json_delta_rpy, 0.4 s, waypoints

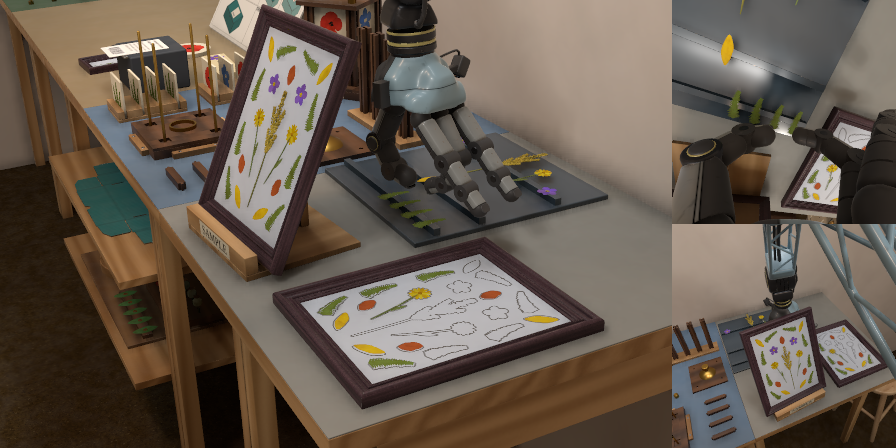R 738 14 58, 3 -8 -100, 37 -93 8, 20, tips 0 -23 158, 30 122 160, 0 21 161, -30 123 159. Camera 252 -1013 560, 30 85 -44, 93 -36 -4

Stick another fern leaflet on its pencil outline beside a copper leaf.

{"arm": {"position": {"x": -20.9, "y": 68.8, "z": -15.9}, "rotation": {"roll": -2.4, "pitch": -0.8, "yaw": -8.6}, "thumb": {"thumb_x": 0.0, "thumb_y": 0.1, "thumb_z": -0.8}, "index": {"index_x": 0.0, "index_y": 4.3, "index_z": -4.3}, "middle": {"middle_x": 0.0, "middle_y": 0.0, "middle_z": -0.7}, "ring": {"ring_x": 0.0, "ring_y": 3.3, "ring_z": -3.3}}}
